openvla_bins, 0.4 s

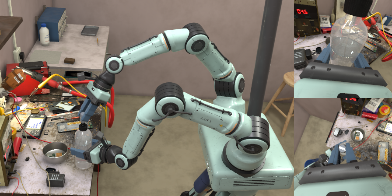R -232 66 1298, -52 84 18, -54 -48 69, 21. L -261 190 1385, -84 -12 54, 53 -41 74, 66. Camera 1758, 8 -85 -53

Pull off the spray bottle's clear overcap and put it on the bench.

128 128 128 128 128 128 1 128 129 128 128 128 128 152
